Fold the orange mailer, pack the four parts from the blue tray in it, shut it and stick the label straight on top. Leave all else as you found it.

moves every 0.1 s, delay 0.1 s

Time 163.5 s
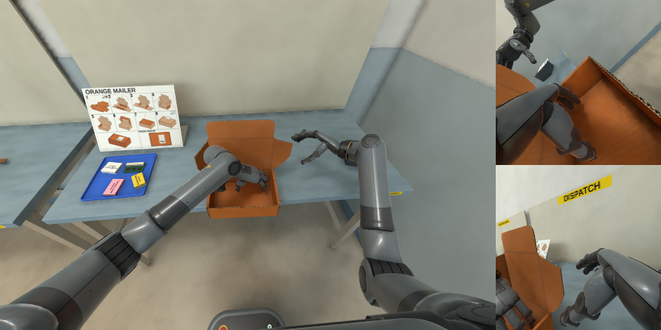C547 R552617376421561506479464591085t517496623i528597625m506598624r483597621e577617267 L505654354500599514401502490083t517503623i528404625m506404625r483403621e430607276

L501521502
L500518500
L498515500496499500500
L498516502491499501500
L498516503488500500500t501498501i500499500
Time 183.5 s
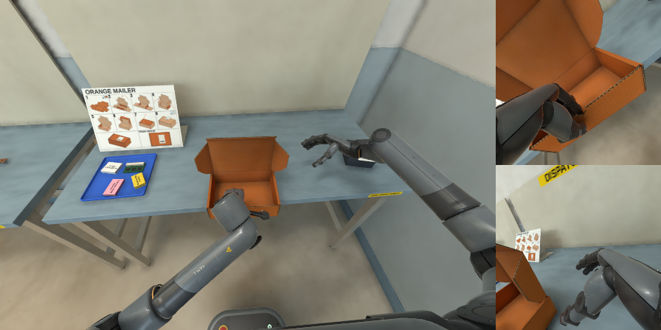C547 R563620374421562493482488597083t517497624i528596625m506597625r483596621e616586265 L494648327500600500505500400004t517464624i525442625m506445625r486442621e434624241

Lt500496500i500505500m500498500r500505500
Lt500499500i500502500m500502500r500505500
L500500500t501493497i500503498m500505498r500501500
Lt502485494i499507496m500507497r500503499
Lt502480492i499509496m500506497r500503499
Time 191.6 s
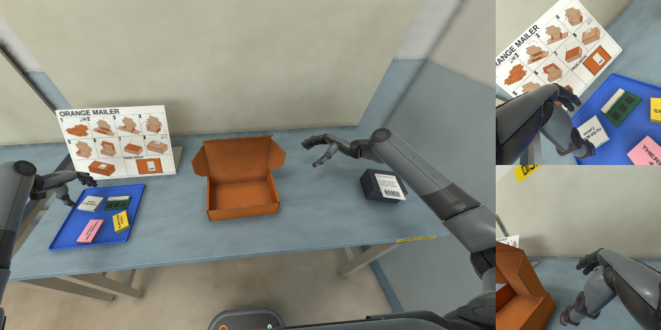C547 R563620373422562493482488597083t517497624i528596625m506597625r483596621e616586265 L350643340501600500486500401074t517499623i528408625m506408625r483408621e391599242

hold
hold
L499508500
L497516499
L497520500
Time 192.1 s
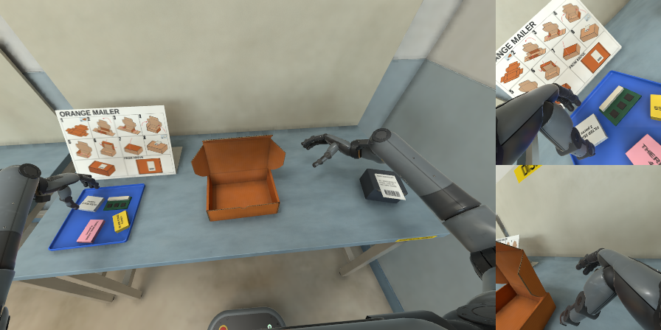C547 R563620374421562493482487597083t517497624i528596625m506597625r483596621e616586265 L350646340500600500486500401074t517499623i528408625m506408625r483408621e391599242

L497519500
L498517500
L500514500
L500512500
L500511500
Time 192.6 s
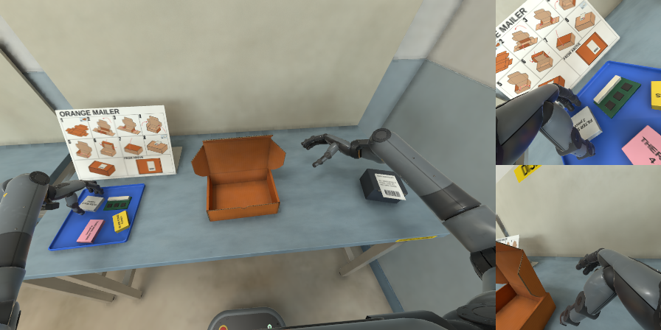C547 R563620374422562493482487597083t517497624i528596625m506597625r483596621e616586265 L349655340500600500486500401074t517499623i528408624m506408625r483408621e393600244

L500507500
hold
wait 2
Lt500494500i499506500m500505500r500505500
hold
Lt500495500i499506500m500505500r500505500
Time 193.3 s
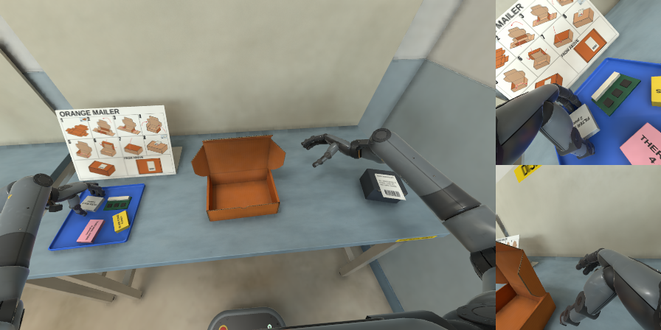C547 R563620374422562493482487597083t517497624i528596625m506597625r483596621e616586265 L349657340500600500486500401066t517494624i527413625m506412625r484412621e393601245

Lt500495500i499506500m500505500r500505500
Lt500495500i499506500m500505500r500505500
Lt500495500i499505500m500505500r500505500
Lt500501500i500501500m500505500r500505500
Lt500501500m500505500r500505500
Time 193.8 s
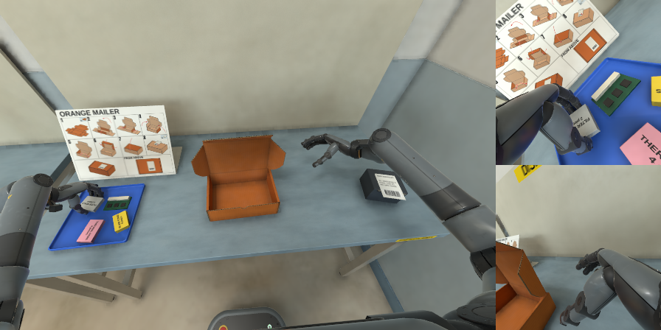C547 R563620374422562493482487597083t517497624i528596625m506597625r483596621e616586265 L349657340500600500486500401056t517490624i527419625m506418625r484418621e393601245

Lt500496500i500502500m500500499r500505500
Lt500489500i500505500m500500499r500501500
Lt501483499i499507500m500501500r500501500
Lt500483499i499507500m500503500
Li499509499m500505499
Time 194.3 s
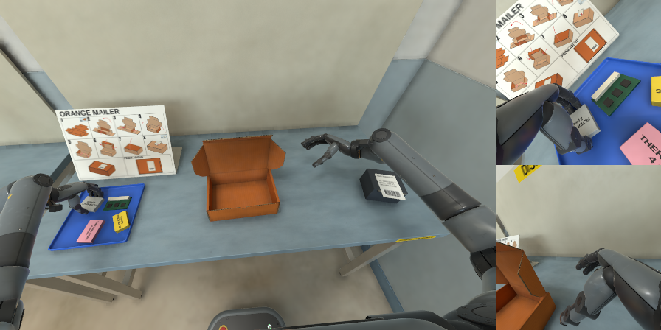C547 R563620374422562493482487597083t517497624i528596625m506597625r483596621e616586265 L349657340500600500486500401054t517489624i527419625m506419624r484420621e393601245

Lm500505499
hold
hold
L500490500
L500478500
L500469499
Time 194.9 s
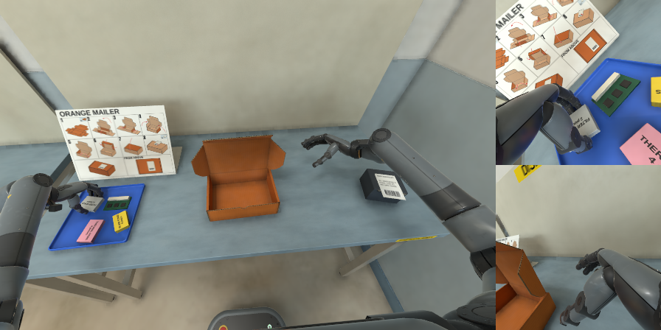C547 R563620374422562493482488597083t517497624i528596625m506597625r483596621e616586265 L349656340500600500486500401053t516489624i527420625m506419624r484419621e393601245

L501464499
L506462499500499500500
L514465498
L529475497500499500500
L543483496500498500500
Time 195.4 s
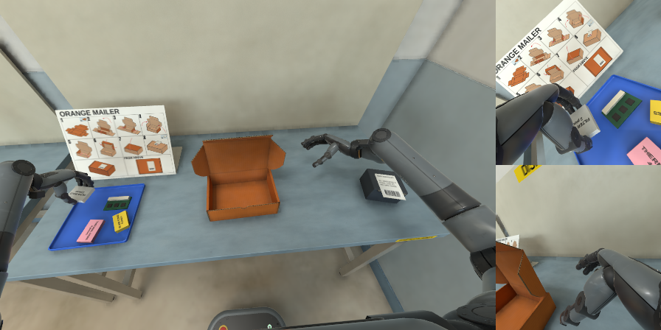C547 R563620374422562493482488597083t517497624i528596625m506597625r483596621e616586265 L352638340500600500487500401053t516489624i527420625m506419624r484419621e390598240

L551491495500498500500
L554495494500498499500t502484498
L555498494500498499500
L554498495499497500500e515515489
L554498495e516515492
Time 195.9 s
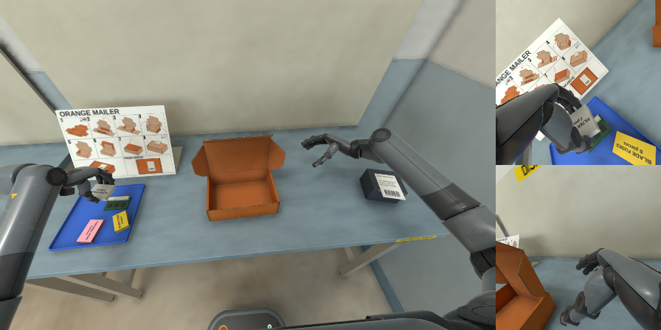C547 R563620374421562493482488597083t517497624i528596625m506597625r483596621e616586265 L379632337500600501491501400053t517489624i527420625m506419624r484419621e395605230

L554497495500498499500e514512493
L554497494500498499500e514511495
L554497494500498500500
L554498495500497500500
L553498495
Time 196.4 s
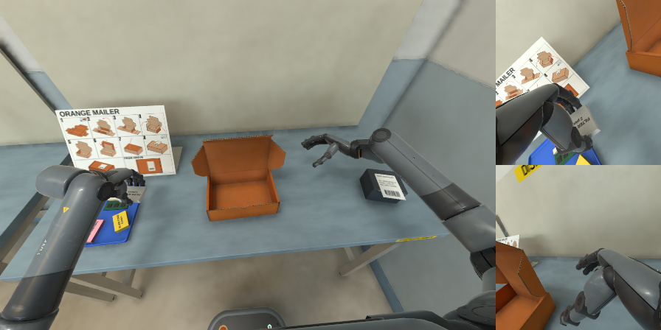C547 R563620374422562493482488597083t517497624i528596625m506597625r483596621e616586265 L409631334499600501496501400053t517489624i527420625m506419624r484420621e404612226

L554497495499498499500
L554498494499498499500
L554498494500498500500
L554497495500498500500
L554497496500498500500
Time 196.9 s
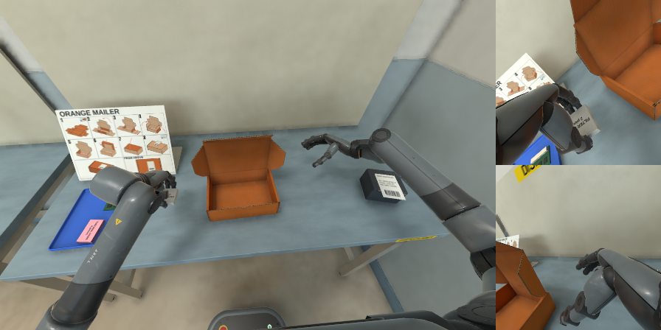C547 R563620374422562493482488597083t517497624i528596625m506597625r483596621e616586265 L438629331500600500501500400053t517489624i527420625m506419624r484420621e412618230

L554498497500498500500
L553499502499498499500
L553500507499498499500
L553501512500497500500
L552502515
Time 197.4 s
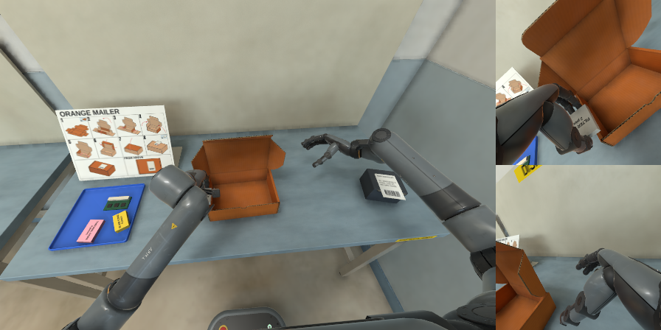C547 R563620374422562493482487597083t517497624i528596625m506597625r483596621e616586265 L468628332500600500505500400053t517489624i527420625m506419624r484420621e424622242

L552502516500498499500e529497532
L552502516500498499500e519491538
L552502516500498500500e511483545
L550502516500498500500e509478546
L542502514500498499500e509478540
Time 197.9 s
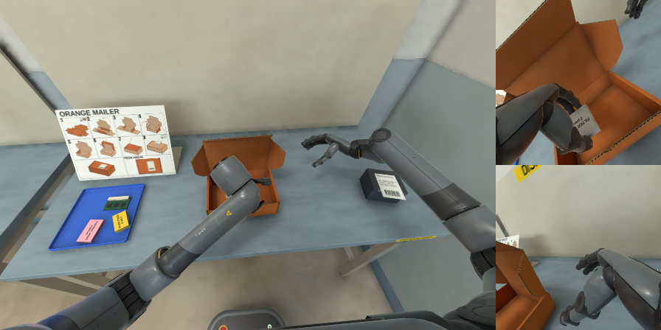C547 R563620374422562493482487597083t517497624i528596625m506597625r483596621e616586265 L496630340500600499510500400053t517489624i527420625m506419624r484420621e437618262

L534501511501498499500e509480532
L519500506e505488517
L505499502500500499500
hold
hold
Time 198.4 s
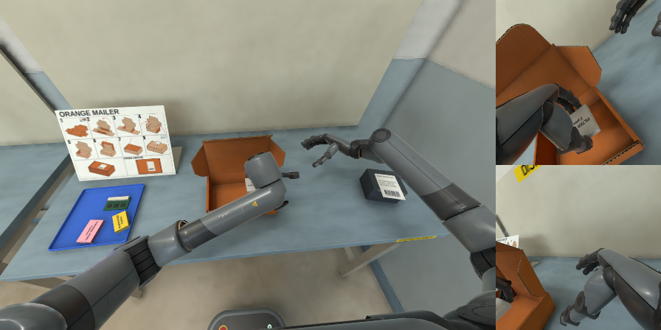C547 R563620373421562493482488597083t517497624i528596625m506597625r483596621e616586265 L511630345500600500513500401053t517489624i527420625m506419624r484420621e440610276

hold
L500500500
L500506501e497499502
L499516503e492496505
L499525505e491496503
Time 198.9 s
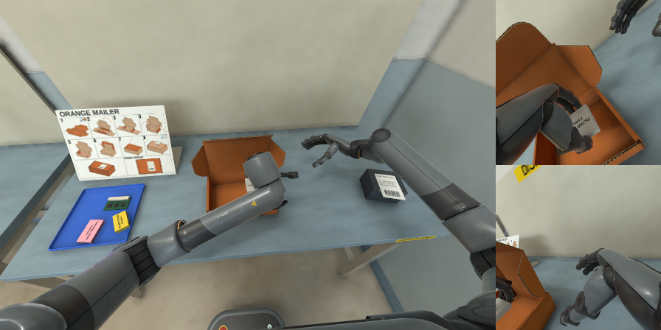C547 R563620374421562493482487597083t517497624i528596625m506597625r483596621e616586265 L511632346500600500513500401053t517489624i527420625m506419624r484420621e439609277

L498532507e495500499
L499533506t500485499e498503496
L499529504
L500525502
L500523500
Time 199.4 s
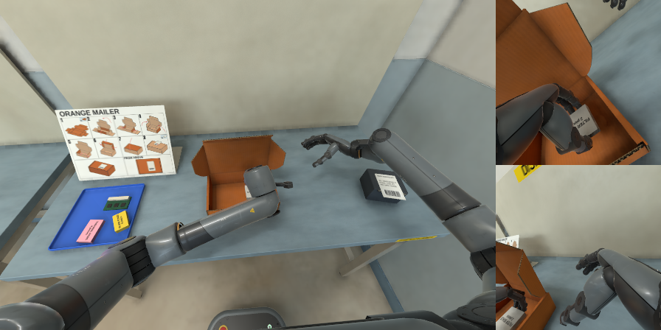C547 R563620373421562493482488597083t517497624i528596625m506597625r483596621e616586265 L511647348500600499512499401053t517489624i527420625m506419624r484420621e437610275

L500520500
L500517500
L500512499
hold
L500500500
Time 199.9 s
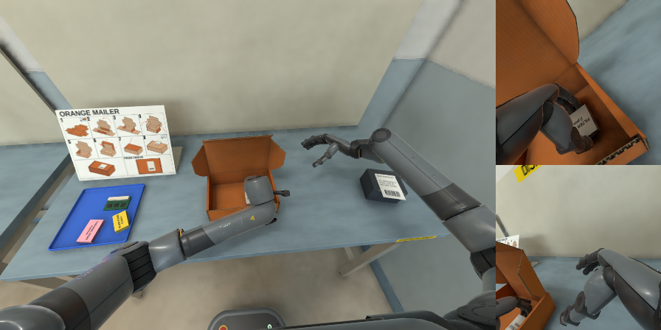C547 R563620374422562493482488597083t517497624i528596625m506597625r483596621e616586265 L511658348500600499512499401053t516489624i527420625m506419624r484419621e438611273

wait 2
Lt501492500i500504500m500502500r500501500
Lt500501500i500501500m500501500r500501500
Li500499500m500499500r500499500
Lt500501500i500498500m500498500r500498500
Lt500501500i500497500m500497500r500497500
Lt500502500i500497500m500497500r500496500
Lt500504500i501494500m500495500r499494500
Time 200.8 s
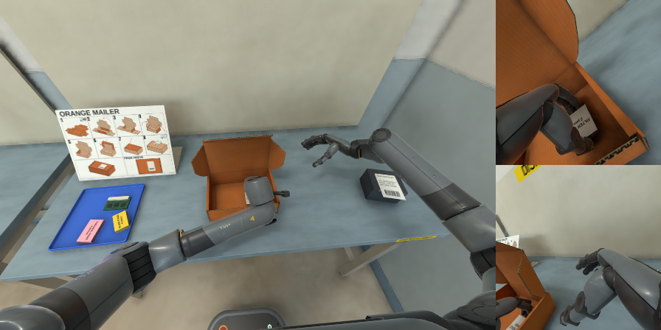C547 R563620374421562493482487597083t517497624i528596625m506597625r483596621e616586265 L511657348500600500512500401060t516493624i527417625m506416624r484416621e438611273

Lt500502500
Li500497500m500497500
hold
hold
L500498500
L500491500
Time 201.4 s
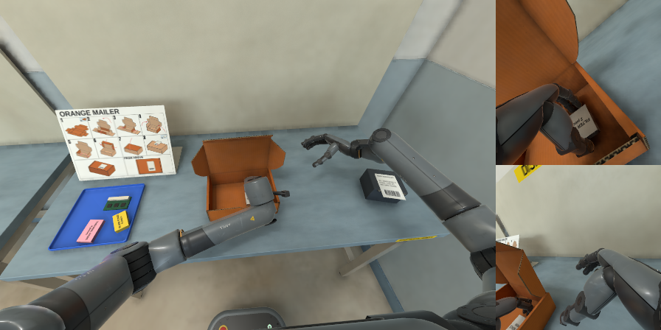C547 R563620374421562493482487597083t517497624i528596625m506597625r483596621e616586265 L511657348500600500512500401066t516495624i527412625m506412624r484412621e438611273

L500480499
L500470498e497495507
L500463498e498493509
L497461497500499501500e499494507
L492462496500498501500e498495505
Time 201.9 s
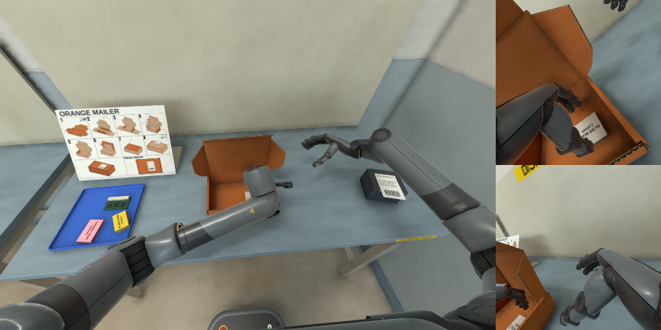C547 R563620374421562493482487597083t517497624i528596625m506597625r483596621e616586265 L510641348500600500513500401066t516495624i527412625m506412624r484412621e437609276

L482469492500495500500e491499500
L467477487500491500500e483503491
L456486483499488500500e477507483
L451493481499486500500e474508479
L449498481500486501500e473508476
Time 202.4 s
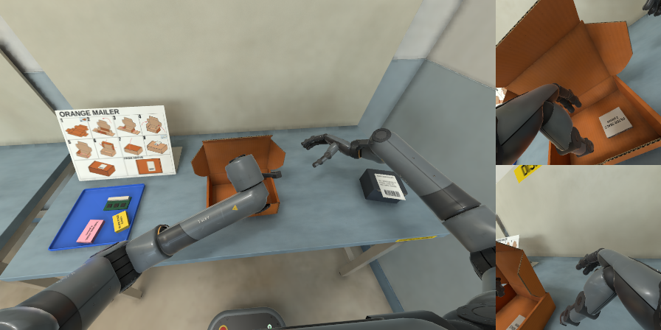C547 R563620374421562493482487597083t517497624i528596625m506597625r483596621e616586265 L492629340501600500530500405066t516495624i527412625m506412624r484412621e427611270

L449498482500486501500e473506474
L449499482499486500500e475504473
L449499483499486500500e476502473
L448499488500486501500
L446500495500486501500
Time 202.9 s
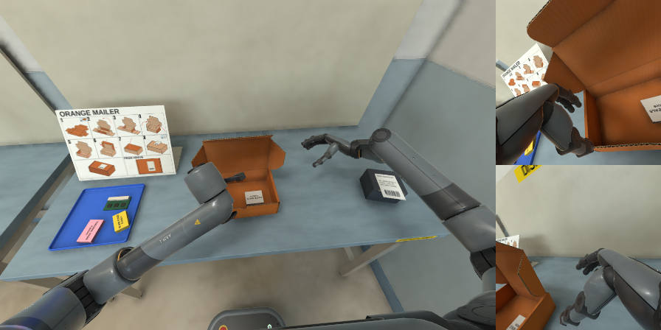C547 R563620374421562493482487597083t517497624i528596625m506597625r483596621e616586265 L464628332501600500554500416066t516495624i527412625m506412624r484412621e414613255

L446501502499486501500
L448501508499486500500e485495488
L448502512500486500500e486494492
L448502514500486501500e488494494
L448502513500486501500e490494497
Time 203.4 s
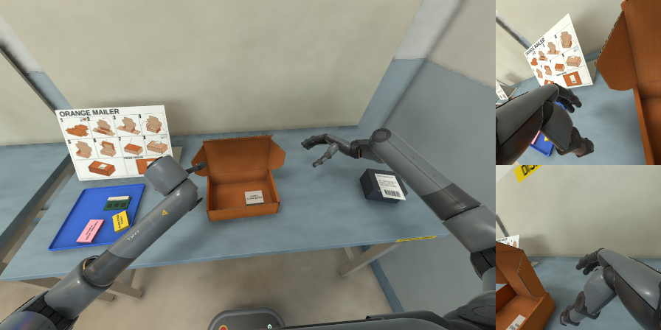C547 R563620374421562493482488597083t517497624i528596625m506597625r483596621e616586265 L438629335501600500572499431066t516495624i527412625m506412624r484412621e407611249

L448502513500486501500e491494498
L448502512500486501500e492494499
L448501510501486500500e492494500
L448501503501486500500e491495496
L449500492500486501500e491496490
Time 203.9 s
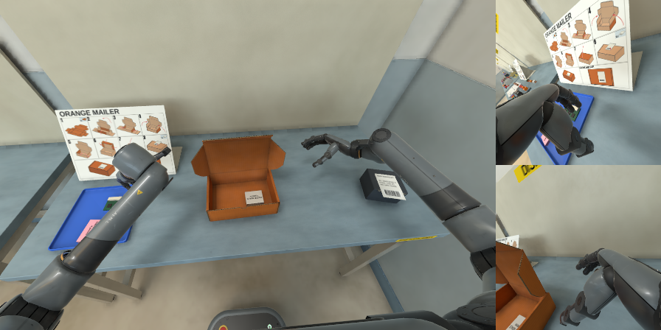C547 R563620373421562493482488598083t517497624i528596625m506597625r483596621e616586265 L407630341501600500589499454066t516495624i527412625m506412624r484412621e401607247

L451499482500486501500e491496483
L454499474501486501500e491497477
L457500470500486500500e492498475
L457499469500486500500
L457500469500486501500
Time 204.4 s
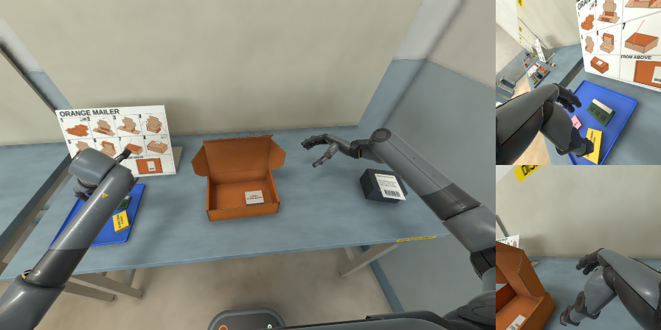C547 R563620374421562493482487597083t517497624i528596625m506597625r483596621e616586265 L384630329501600500597499477066t516495624i527412625m506412624r484412621e397606238

L457502469500486501500
L462508473499488500500
L471518480499491500500
L483527489500495501500e501501488
L493531495e502502491
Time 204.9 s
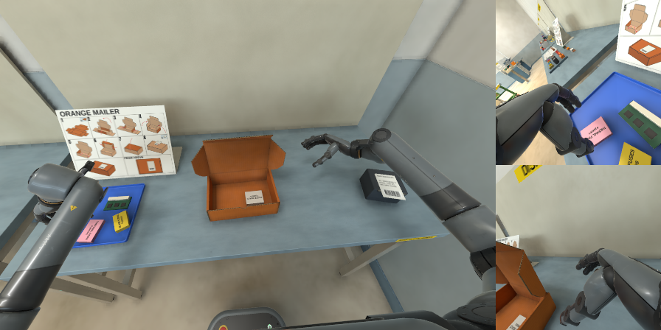C547 R563620374421562493482487597083t517497624i528596625m506597625r483596621e616586265 L364635315501600500600499498066t516495624i527412625m506412624r484412621e396606228

L499524499
L501511500
L501502500
hold
hold
